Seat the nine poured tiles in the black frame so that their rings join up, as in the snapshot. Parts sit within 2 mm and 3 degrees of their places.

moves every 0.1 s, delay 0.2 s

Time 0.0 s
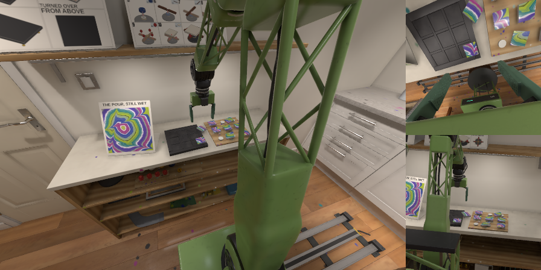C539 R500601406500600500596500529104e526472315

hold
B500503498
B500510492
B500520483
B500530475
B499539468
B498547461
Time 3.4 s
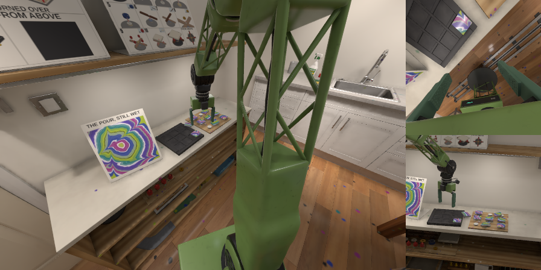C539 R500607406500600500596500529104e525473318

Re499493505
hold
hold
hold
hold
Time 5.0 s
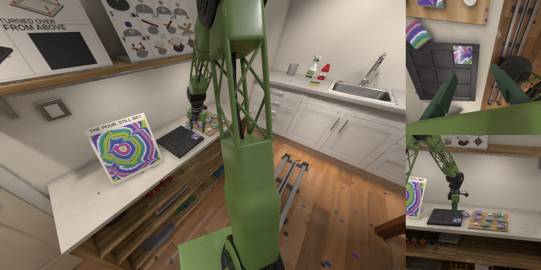C539 R490641429500600499586499450072e512491357

R497514507
R499506502501502501500
hold
R500500500500500500500
hold
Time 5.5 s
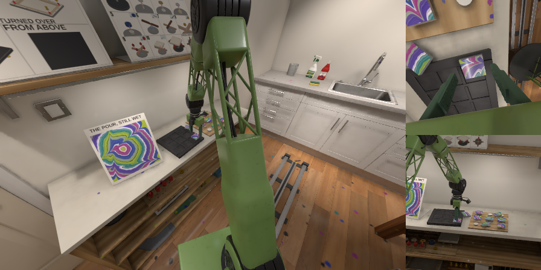C539 R488649433500600500578500437072e510496364

hold
hold
hold
R500504500
R500509500500501500497
R500513501
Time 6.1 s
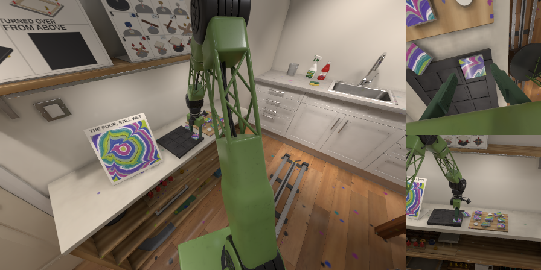C539 R488649434500600500578500437072e509496364

R500513500500500500494
R500511500
R500508500
hold
hold
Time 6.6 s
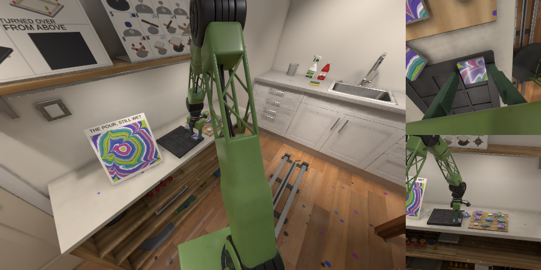C539 R488654434500600500577500437066e508498368

R500500500500500500474
R500500500
hold
hold
hold
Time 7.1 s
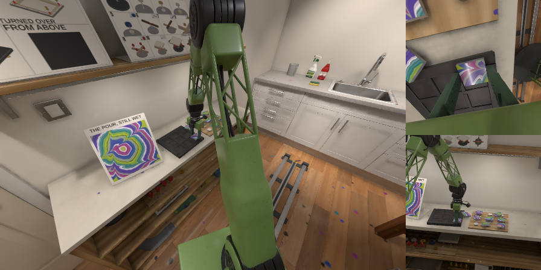C539 R488655434500600500577500437053e508499368

hold
R500492500
R500484499500499500500
R498477497500493500500
R496477496500486500500
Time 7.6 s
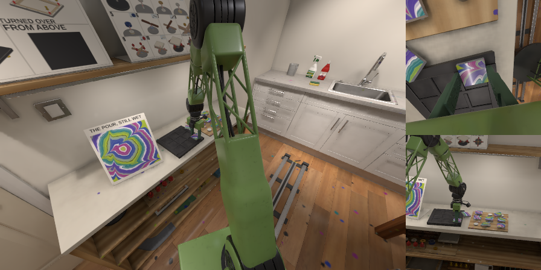C539 R488653434500600500577500437053e509497366

R493481492500474500500
R490488488500464500500
R487494487500459500500
R487497486500457500500
R488500486500456500500
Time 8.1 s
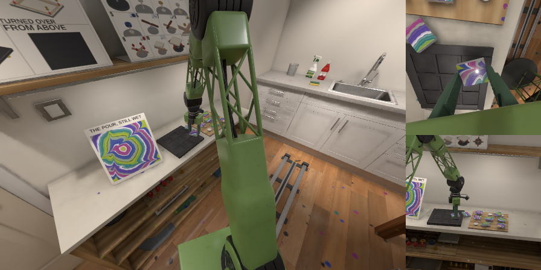C539 R485644429500600500597500476053e508492358

R488501486500456500500
R487500486500456500500
R488500486499456500500
R488499486499456500500
R487499486500456500500
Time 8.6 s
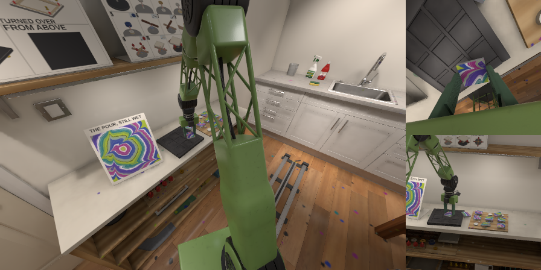C539 R478644422500600500584500555053e505491354

R487499486500456500500
R488500486500456500500
R488501486500456500500
R488500486500456500500
R487501486500456500500
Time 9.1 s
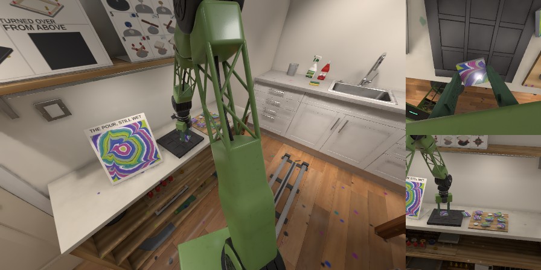C539 R472644415500600500525500597053e502489350

R488503486500457500500
R489508487500458500500
R489513488499461500500
R492516491499471500500
R495516494500482501500
